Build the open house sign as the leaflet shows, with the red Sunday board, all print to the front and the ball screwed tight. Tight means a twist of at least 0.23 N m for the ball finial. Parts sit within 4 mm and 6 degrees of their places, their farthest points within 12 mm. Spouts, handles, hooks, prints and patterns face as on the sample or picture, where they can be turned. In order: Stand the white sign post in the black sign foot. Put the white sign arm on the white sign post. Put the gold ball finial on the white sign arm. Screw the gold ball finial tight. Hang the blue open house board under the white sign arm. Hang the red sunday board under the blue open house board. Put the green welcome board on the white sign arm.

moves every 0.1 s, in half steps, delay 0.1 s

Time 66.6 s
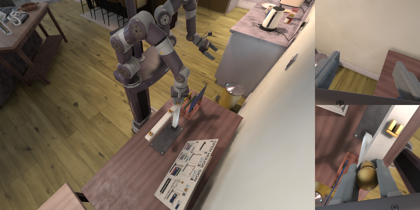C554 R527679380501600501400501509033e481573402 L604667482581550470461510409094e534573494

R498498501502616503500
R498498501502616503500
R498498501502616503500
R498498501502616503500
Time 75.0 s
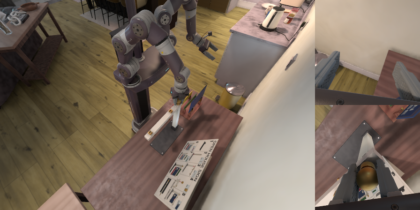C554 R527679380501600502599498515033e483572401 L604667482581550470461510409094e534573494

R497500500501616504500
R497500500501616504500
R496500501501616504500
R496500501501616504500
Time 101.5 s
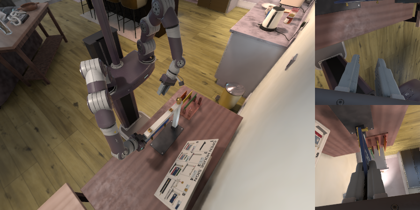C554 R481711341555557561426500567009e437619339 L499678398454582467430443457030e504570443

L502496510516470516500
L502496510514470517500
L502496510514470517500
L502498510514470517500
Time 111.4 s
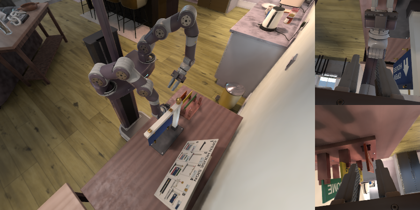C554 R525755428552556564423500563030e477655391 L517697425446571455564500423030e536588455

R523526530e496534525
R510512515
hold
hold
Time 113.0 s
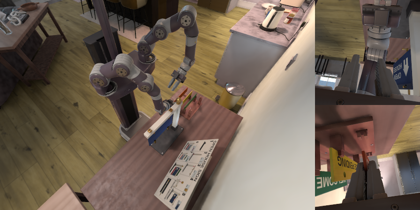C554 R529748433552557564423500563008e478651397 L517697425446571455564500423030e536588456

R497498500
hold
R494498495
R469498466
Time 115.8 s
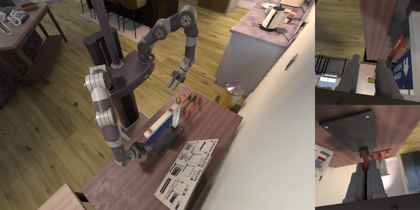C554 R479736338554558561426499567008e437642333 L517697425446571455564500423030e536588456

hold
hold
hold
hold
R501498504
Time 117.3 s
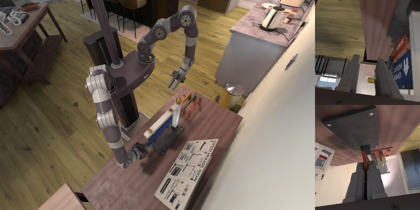C554 R482736336555556562426498567008e438644333 L517697425446571455564500423030e536588456

R512500489
R504502495
R500502500
R498502501
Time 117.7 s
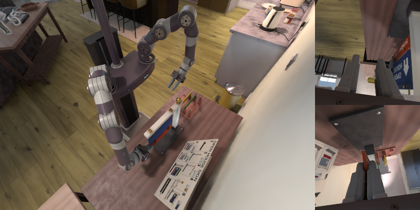C554 R485737334555556562426498567008e439646333 L517697425446571455564500423030e536588456

hold
R500500503
hold
hold
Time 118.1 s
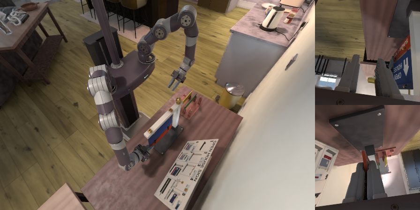C554 R485737334555556562426499567008e439647333 L517697425446571455564500423030e536588456

hold
R497496502
R498494504502498499500
R500496503
hold
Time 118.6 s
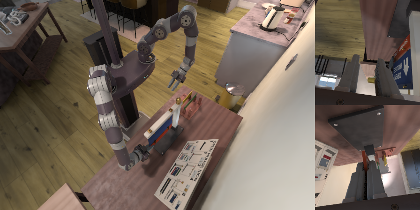C554 R484737334555556562426498567008e439647333 L517697425446571455564500423030e536588456

R500500503
hold
hold
R498498501
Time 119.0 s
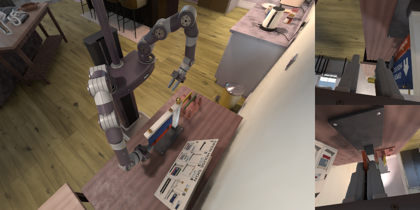C554 R485737334555555563425498567008e439647333 L517697425446571455564500423030e536588456

R498498501500500500528
hold
hold
hold
hold
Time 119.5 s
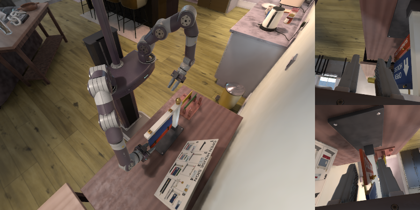C554 R485737334555555563425498567036e439647332 L517697425446571455564500423030e536588456

hold
hold
hold
R477496477 L540522509500496500500
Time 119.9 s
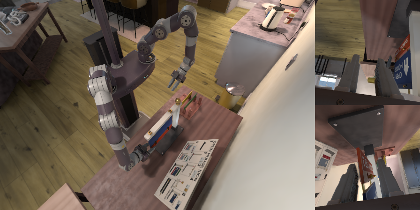C554 R485737334555555563425498567036e439647333 L517697425446571455564500423030e536588456

R456492455 L581546514500492500500
R451490447 L595554517500490500500
R449488448 L596554519500488497500
R449482448 L594552520500488497500
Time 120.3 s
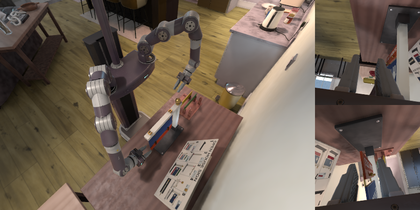C554 R477736326555555563426498567036e434649330 L531705427448571453568501426030e544597459

R454478454 L593552518499490498500
R472484473 L595554517499490498500
L590556518500488497500
R498498501 L568562514500490497500
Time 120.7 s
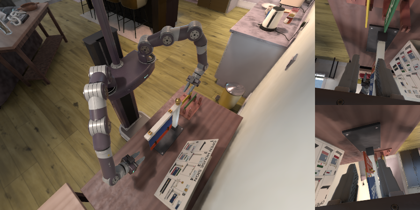C554 R468732316555555563426498567036e428651327 L552717431451571449573500431030e552613465

R500498503 L542564507
L517540503
L503512500
hold
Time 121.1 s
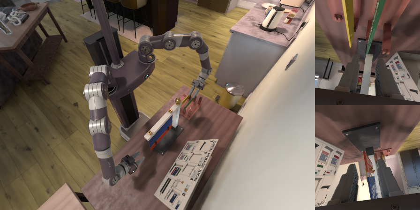C554 R468732316555555563426498567036e428651327 L562729432454571447575500434030e555627467

L498498501500498500500
hold
L501506502
L502534503499498498500
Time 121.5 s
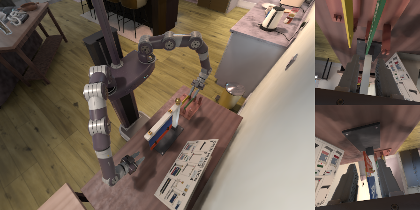C554 R468732316555555563425498567036e428651327 L562729432454571447576500435030e555628467

L502560503498498497500
L502562503
L500548503
L498526501502498499500
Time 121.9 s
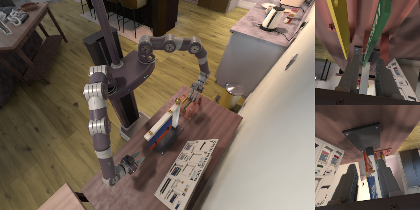C554 R468732316555555563425498567036e428651327 L563740433455571445577499436030e556638467

hold
hold
hold
hold
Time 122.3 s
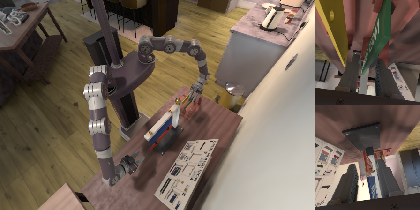C554 R468732316555555563425498567036e428651327 L563743433456572446577499436030e556641467

hold
L500498503
hold
L500498503
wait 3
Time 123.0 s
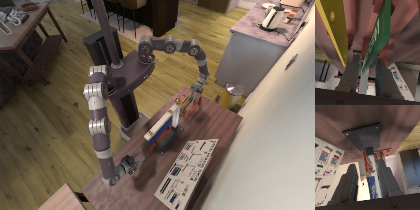C554 R468732316555555563425498567036e428651327 L563743433456572446577499436030e556641468

L498498501500500500470
hold
hold
hold
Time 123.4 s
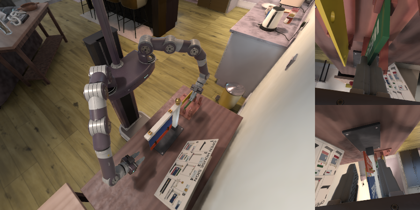C554 R468732316555555563425498567036e428651327 L563743433456572446577499436004e556641468

L500490500
L500474500
L500454500
L500436500
L498444501
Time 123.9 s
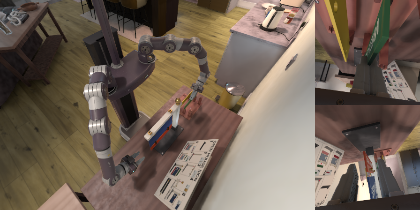C554 R468732316555555563425498567036e428651327 L563738433456572446577499436004e556635467

L497472502
hold
hold
hold
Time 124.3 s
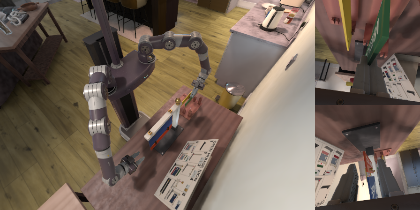C554 R468732316555555563425498567036e428651327 L563731433456572446577499436004e556629468

hold
L504472463501500494500
L511444424502502489500
L510434410502502486500
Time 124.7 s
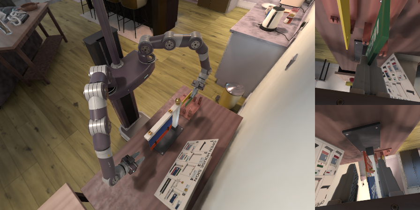C554 R468732316555555563425498567036e428651327 L564729430457572446577498436004e555626465

L508434409501502487500
L503434413499502488500
L499434415499502488500
L490432416498500490500
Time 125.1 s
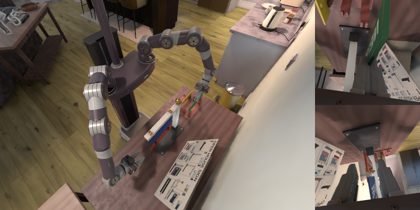C554 R468732316555555563425498567036e428651327 L566715410464578448575491435004e549613452

L483432417498500490500
L477432418496502491500
L473432419496502491500
L463432423494504492500
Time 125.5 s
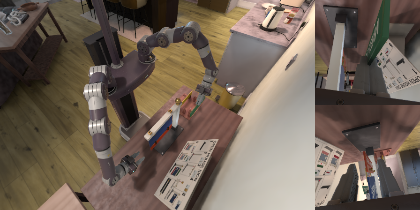C554 R468732316555555563425498567036e428651327 L563700391470580448574484434004e540601441

L454432427494508492500
L446432433493510493500
L439434437493512493500
L433436442493514493500
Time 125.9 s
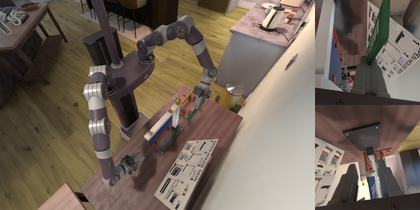C554 R468732316555555563425498567036e428651327 L553685374473580446569477432004e529590435

L428436445491514494500
L424436451489514495500
L422438454491514497500
L418440460492512496500
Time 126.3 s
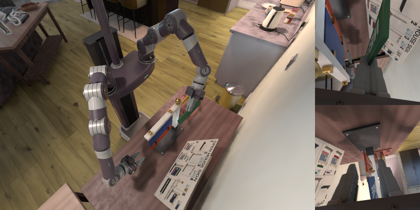C554 R468732316555555563425498567036e428651327 L537672360472578444560469427004e516582432

L415442462493510497500
L407460468497498507500
L400478475501486516500
L396490487505478521500
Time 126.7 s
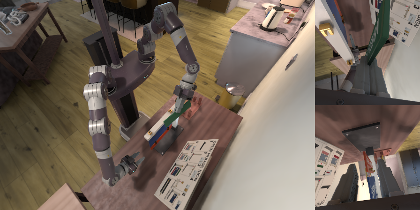C554 R468732316555555563425498567036e428651327 L518660351470576442557466425004e504575431

L402502495508474521500
L436526499506482515500
L472544502
L495534503501498502500
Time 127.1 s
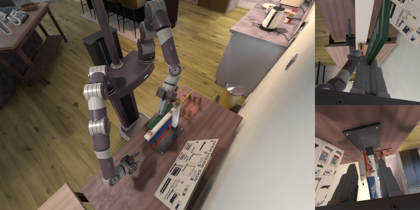C554 R468732316555555563425498567036e428651327 L498662349470574441572477435004e495572430

hold
L499500506
hold
hold
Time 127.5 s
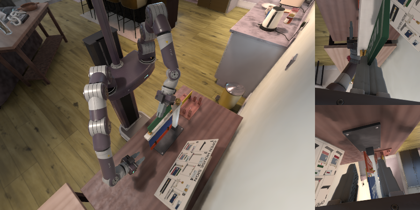C554 R468732316555555563425498567036e428651327 L497666349469575441573478435004e496574428

L501504504
L501508504502500499500
L498508504
L498504504502502499500
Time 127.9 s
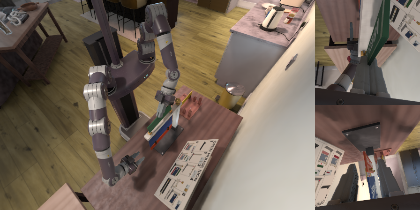C554 R468732316555555563425498567036e428651327 L497667349470575441573478435004e496574428

L497502507
L497500507501502502500
L496500505502504503500
L496500501505504507500
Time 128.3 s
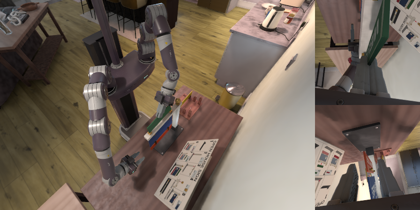C554 R468732316555555563425498567036e428651327 L496668349469576442572479434004e496575427

L495502493506500508500
L492502489505498507500
L494500492499498506500
L499500498495498506500
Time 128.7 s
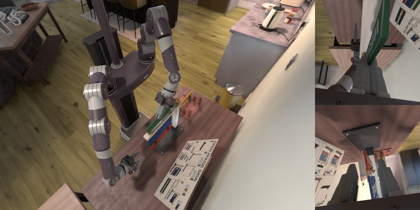C554 R468732316555555563425498567036e428651327 L496669348465577446573486433004e497576425

L501498502493498505500
L502498506495498503500
L502498506497496502500
L499498506498494501500
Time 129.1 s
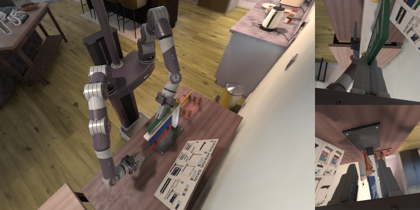C554 R468732316555555563425498567036e428651327 L496670348464574444574486434004e498577425

L499500506498494501500
L499500506501494504500
L502500503505496511500
L504502499509498513500
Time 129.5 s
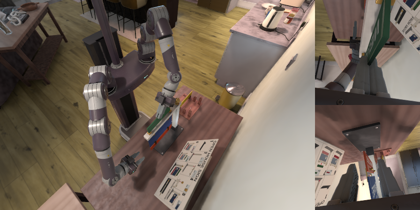C554 R468732316555555563425498567036e428651327 L496670349464574443576487436004e498576426

L508504497509500513500
L506506498507502510500
L504504499503500505500
hold
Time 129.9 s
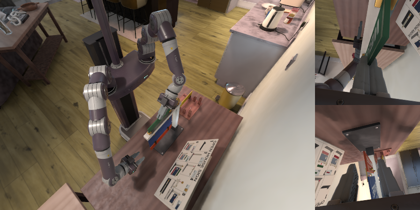C554 R468732316555555563425498567036e428651327 L497671348456574448576499435004e501580423

L500500503
hold
L500500503502500499500
hold
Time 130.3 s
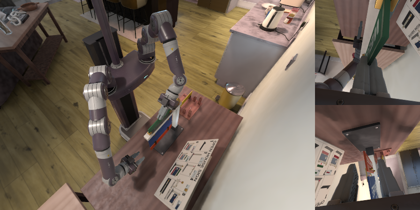C554 R468732316555555563425498567036e428651327 L497671348456573448576499435004e501580423

hold
L500504503
L501510502502502499500
L503512500
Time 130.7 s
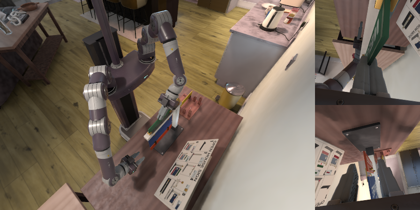C554 R468732316555555563425498567036e428651327 L497671348456574449576500435004e501580423

L503510500502500499500
L501508502
hold
hold
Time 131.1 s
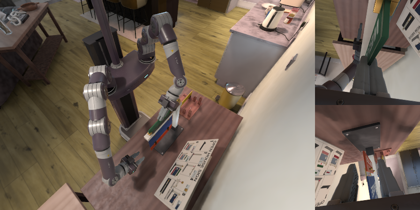C554 R468732316555555563425498567036e428651327 L498673347456574449576500434004e502581422

L499502506500500500500
L498496504
hold
hold
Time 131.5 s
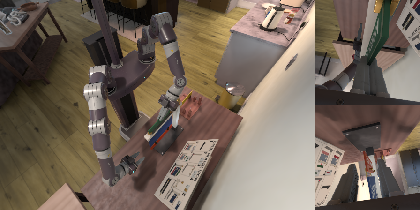C554 R468732316555555563425498567036e428651327 L498672347456574449576500434004e502581422

L496498505
hold
hold
L500498503
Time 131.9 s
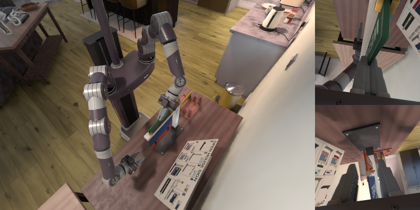C554 R468732316555555563425498567036e428651327 L498672348456574449576500435004e501581422

L500498503500500500531
hold
hold
hold
hold
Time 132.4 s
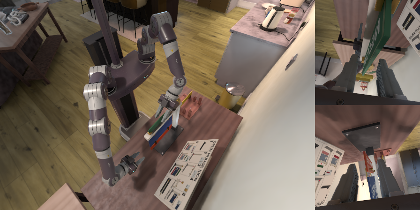C554 R468732316555555563425498567036e428651327 L497672348456574449576500435035e501581422

hold
hold
hold
L501498504
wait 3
L503458508
L508422514
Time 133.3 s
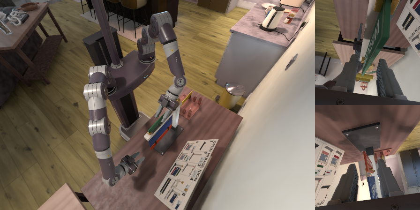C554 R468732316555555563425498567036e428651327 L498672348456574449576500435035e501581422

L521422534
L536430548
L542434553
L539438549
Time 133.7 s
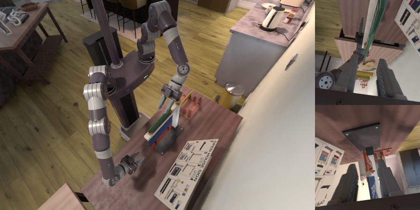C554 R468732316555555563425498567036e428651327 L502656354457574449576500435035e500573432

L523462530
L506486513
hold
hold
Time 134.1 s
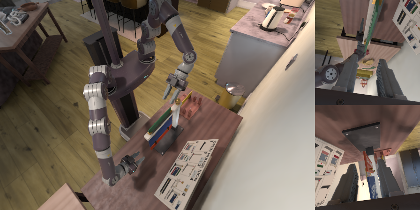C554 R468732316555555563425498567036e428651327 L508648360456574449576500435035e500569439

hold
hold
L501498504
hold
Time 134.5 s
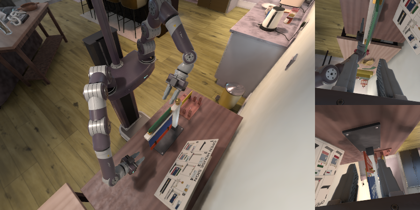C554 R468732316555555563425498567036e428651327 L508648360456574449576500435035e500569438

hold
hold
hold
hold
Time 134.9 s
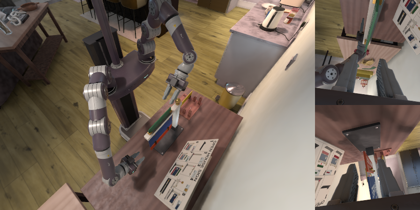C554 R468732316555555563425498567036e428651327 L508648360456574449576500435035e500569438

hold
hold
hold
hold
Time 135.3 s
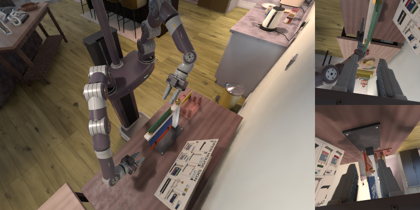C554 R468732316555555563425498567036e428651327 L508648360456574449576500435035e500569438

done
